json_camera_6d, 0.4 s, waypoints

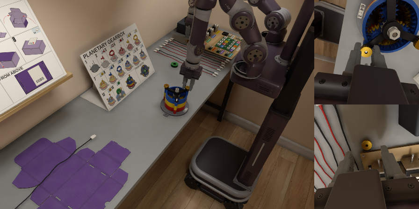R 221 -480 1867, -7 74 67, 55 -53 65, 56. L 151 -88 1353, -9 74 67, -91 -33 25, 24. Base. Camera 948, 7 -74 -67
{"right": {"position": [0.221, -0.480, 1.867], "rotation": [-0.835, -0.408, 0.369, 0.546, -0.532, 0.647], "gripper": 0.056}, "left": {"position": [0.151, -0.088, 1.353], "rotation": [-0.406, 0.584, -0.703, -0.910, -0.330, 0.251], "gripper": 0.024}, "base": [0.000, 0.000, 0.000]}

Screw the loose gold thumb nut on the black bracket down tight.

{"right": {"position": [0.220, -0.473, 1.872], "rotation": [-0.835, -0.408, 0.369, 0.546, -0.532, 0.647], "gripper": 0.039}, "left": {"position": [0.151, -0.089, 1.354], "rotation": [-0.407, 0.583, -0.703, -0.909, -0.331, 0.252], "gripper": 0.014}, "base": [0.000, 0.000, 0.000]}
